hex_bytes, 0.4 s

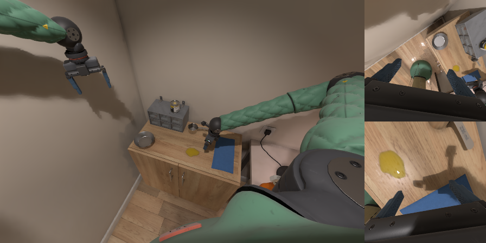R 185 754 544, -5 99 16, 56 -10 82, 110. L -390 320 524, 0 100 0, 90 0 44, 110. Camera 845, 0 71 70, 100 0 0

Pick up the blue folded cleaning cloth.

39692592391A6FE556003800800800800800800000
